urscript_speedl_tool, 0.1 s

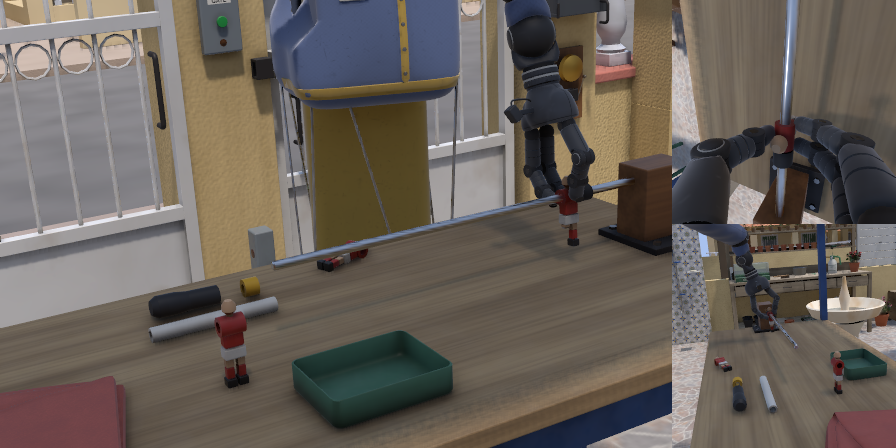R 350 455 1476, 16 94 -30, -43 34 84, 21, tips 0 -21 175, 15 22 177, -15 22 177. Camera 1378, -2 31 95, 100 7 0

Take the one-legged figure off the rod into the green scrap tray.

speedl(in_tool([0.147, -0.011, -0.005, 0.00, 0.00, 0.00]), a=5)
rq_move(245)
set_thumb([0.000, 0.015, 0.000])
set_index([0.000, -0.021, -0.007])
set_middle([0.000, -0.030, -0.007])
